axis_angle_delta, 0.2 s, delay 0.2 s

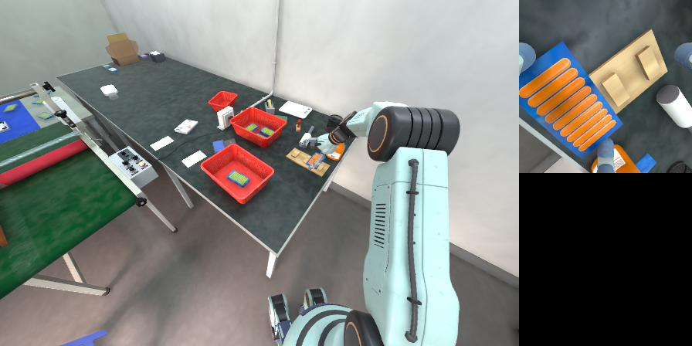R 631 -138 135, 33 31 -89, 92 -32 23, 125, tips 0 -71 147, 61 35 147, -61 36 147. Base. Head -7 50. Camera 51 200 734, 64 -8 -77, -13 -99 0

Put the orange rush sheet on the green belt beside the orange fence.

position: -5.3 7.6 3.2; rotation: 0.42 -0.26 0.87 1.9; gripper: 12.3; thumb: 0.0 0.1 0.0; index: 0.0 0.0 0.0; middle: 0.2 -0.1 0.0
